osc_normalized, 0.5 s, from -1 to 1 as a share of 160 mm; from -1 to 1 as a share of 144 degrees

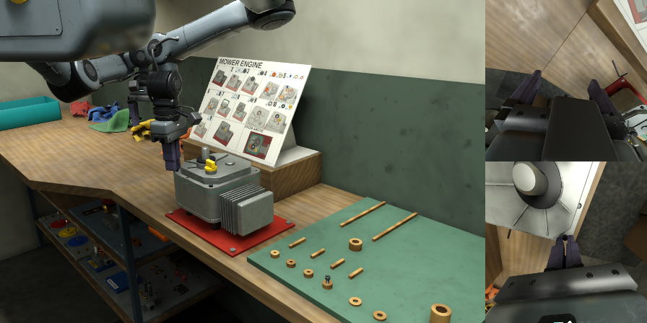R 378 34 148, 0 0 -100, -100 4 0, 9. L 591 229 193, 0 0 -100, 0 -100 0, 94. Base. Camera -513 -499 521, 88 34 -34, 34 -94 -4

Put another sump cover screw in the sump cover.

[0.022, -0.005, 0.000, -0.001, 0.000, -0.111, 0.86, 0.000, 0.000, 0.000, 0.000, 0.000, 0.000, -1.00, 0.000, 0.000, 0.000]
